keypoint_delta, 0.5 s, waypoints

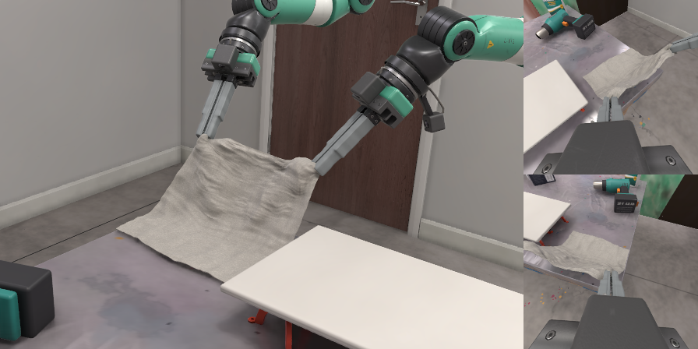R -70 318 988, -27 71 -65, -92 0 39, 2. L 96 318 867, -66 72 -21, -30 1 95, 2. Base. Camera 1339, 2 36 93, 100 -4 0

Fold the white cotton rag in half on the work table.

R548423549469481494479481494 L544428555480472477479472486 B500500500
